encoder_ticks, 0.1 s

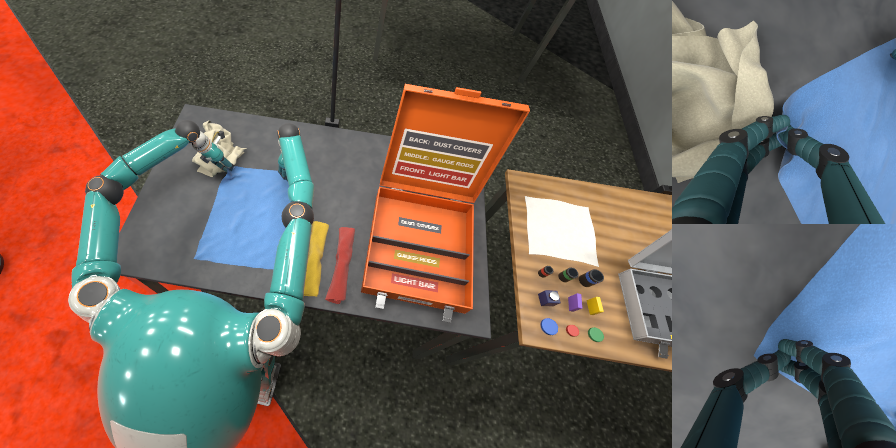R joints 123 30 -75 26 93 -92 -114, 710 -117 23, 1 5 -100, -74 67 2, 0, tips 0 -1 142, 12 2 145, -12 0 144. L joints 116 53 -71 66 -80 76 -74, 685 113 43, 16 -31 -94, -41 -89 22, 0, tips 0 1 145, 12 -2 145, -12 -6 147. Torso joints 319. Base. Camera -39 -367 1124, 46 3 -89, 17 -99 5
3448,2384,1194,2345,3106,1004,749,0,0,-1,142,12,2,145,-12,0,144,3372,2649,1240,2804,1135,2910,1209,0,0,1,145,12,-2,145,-12,-6,147,319,0,0,2048

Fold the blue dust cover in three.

3462,2328,1195,2224,3109,990,687,31,0,-28,145,12,26,148,-12,24,148,3373,2649,1240,2804,1135,2911,1208,1,0,-27,125,12,18,134,-12,18,134,319,0,0,2048
